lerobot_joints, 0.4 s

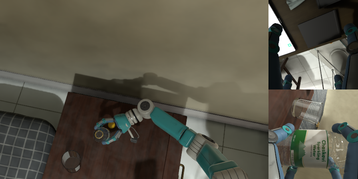R joints 0 33 45 59 110 -66 -65, 386 -648 548, 94 24 -25, 34 -45 83, 81, tips 0 -51 123, 50 0 123, 0 44 123, -46 0 123. L joints 98 16 -74 87 -92 89 1, 414 -61 726, 0 0 -100, 0 -100 0, 126, tips 0 73 123, 73 0 123, 0 -73 123, -73 0 123. Torso joints 224. Camera 445 -139 2088, -14 -40 -91, -97 22 5
{"right_j1.pos": -0.1, "right_j2.pos": 32.7, "right_j3.pos": 44.8, "right_j4.pos": 59.2, "right_j5.pos": 109.5, "right_j6.pos": -66.0, "right_j7.pos": -65.4, "right_grip.pos": 64, "right_thumb_x.pos": 0.0, "right_thumb_y.pos": -51.0, "right_thumb_z.pos": 123.1, "right_index_x.pos": 50.5, "right_index_y.pos": 0.0, "right_index_z.pos": 123.3, "right_middle_x.pos": 0.0, "right_middle_y.pos": 43.5, "right_middle_z.pos": 123.3, "right_ring_x.pos": -45.5, "right_ring_y.pos": 0.0, "right_ring_z.pos": 123.1, "left_j1.pos": 98.4, "left_j2.pos": 16.2, "left_j3.pos": -73.9, "left_j4.pos": 87.1, "left_j5.pos": -91.8, "left_j6.pos": 89.1, "left_j7.pos": 0.7, "left_grip.pos": 100, "left_thumb_x.pos": 0.0, "left_thumb_y.pos": 72.7, "left_thumb_z.pos": 123.1, "left_index_x.pos": 72.8, "left_index_y.pos": 0.0, "left_index_z.pos": 123.1, "left_middle_x.pos": 0.0, "left_middle_y.pos": -72.8, "left_middle_z.pos": 123.1, "left_ring_x.pos": -72.8, "left_ring_y.pos": 0.0, "left_ring_z.pos": 123.1, "t1.pos": 223.9}

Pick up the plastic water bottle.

{"right_j1.pos": 4.7, "right_j2.pos": 38.1, "right_j3.pos": 39.6, "right_j4.pos": 56.4, "right_j5.pos": 100.7, "right_j6.pos": -60.6, "right_j7.pos": -69.8, "right_grip.pos": 52, "right_thumb_x.pos": 0.0, "right_thumb_y.pos": -40.6, "right_thumb_z.pos": 123.3, "right_index_x.pos": 35.0, "right_index_y.pos": 0.0, "right_index_z.pos": 122.8, "right_middle_x.pos": 0.0, "right_middle_y.pos": 28.6, "right_middle_z.pos": 121.2, "right_ring_x.pos": -30.8, "right_ring_y.pos": 0.0, "right_ring_z.pos": 121.2, "left_j1.pos": 98.3, "left_j2.pos": 16.2, "left_j3.pos": -73.9, "left_j4.pos": 87.2, "left_j5.pos": -91.8, "left_j6.pos": 89.1, "left_j7.pos": 0.7, "left_grip.pos": 100, "left_thumb_x.pos": 0.0, "left_thumb_y.pos": 72.7, "left_thumb_z.pos": 123.1, "left_index_x.pos": 72.8, "left_index_y.pos": 0.0, "left_index_z.pos": 123.1, "left_middle_x.pos": 0.0, "left_middle_y.pos": -72.8, "left_middle_z.pos": 123.1, "left_ring_x.pos": -72.8, "left_ring_y.pos": 0.0, "left_ring_z.pos": 123.1, "t1.pos": 224.0}
